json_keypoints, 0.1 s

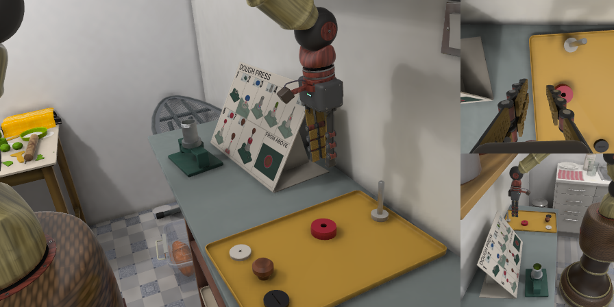R 694 94 152, 6 1 -100, 5 -100 -1, 30. Camera 260 -627 574, 26 86 -43, 94 -34 -11
{"arm": {"points": [686.7, 92.5, 271.5, 693.1, 118.7, 151.9, 695.7, 68.5, 151.6]}}

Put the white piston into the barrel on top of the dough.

{"arm": {"points": [711.9, 49.5, 258.2, 720.0, 74.7, 138.5, 721.5, 24.4, 138.6]}}
